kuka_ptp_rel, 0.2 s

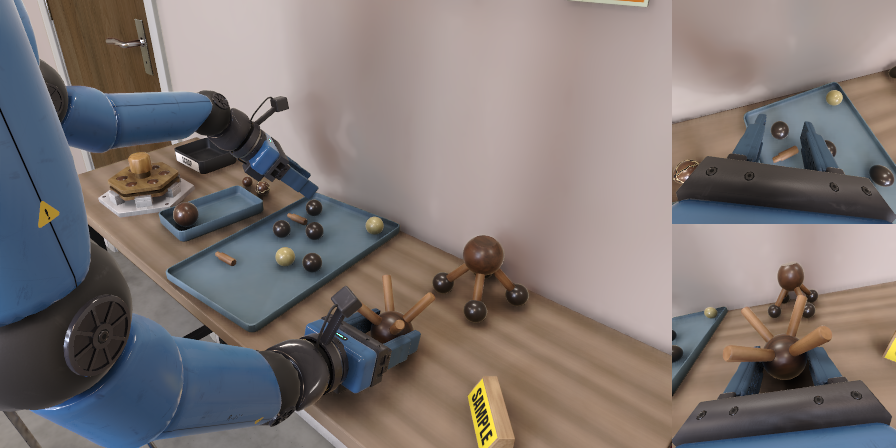R joints -35 -3 48 38 33 153, 460 -37 829, 93 25 -29, 26 -97 0, 58. L joints 29 2 73 41 -48 115, 541 345 877, 69 -18 -71, -26 -97 -1, 49. Torso joints 845. Base. Camera 116 -488 1327, 44 75 -50, 85 -52 -4

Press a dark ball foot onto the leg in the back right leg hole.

R: PTP_REL {A1 -0.03, A2 0.05, A3 -0.06, A4 0.06, A5 0.00, A6 -0.05}
R: GRIP(48.2)
L: PTP_REL {A1 0.25, A2 0.44, A3 -0.90, A4 0.67, A5 0.11, A6 -0.59}
